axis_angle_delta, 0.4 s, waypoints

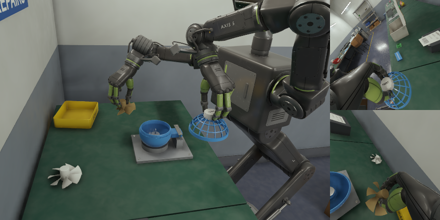R 473 -186 951, -1 0 -100, 97 26 -1, 20, tips 15 28 124, 24 63 126, 6 63 125, -10 41 61, -21 40 56. L 312 138 1039, 0 0 -100, 11 -99 0, 33, tips 15 -23 124, 24 -71 126, 6 -71 125, -10 -43 56, -22 -42 51. Camera 755 671 1381, -43 -78 -45, -89 45 6

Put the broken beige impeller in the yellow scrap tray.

right position: 5.7 -8.6 -0.9; rotation: -0.05 0.02 -1.00 8.9; gripper: 0.5; thumb: 0.2 1.7 -0.5; index: -0.2 -1.0 -0.3; middle: 0.0 -0.9 -0.4; ring: 0.0 0.1 -0.4; little: 0.0 0.1 -0.3
left position: 0.0 0.0 0.0; gripper: 1.9; thumb: 0.2 -2.3 -0.6; index: -0.2 1.2 -0.3; middle: 0.0 1.1 -0.4; ring: 0.0 0.0 0.0; little: 0.0 0.0 0.0
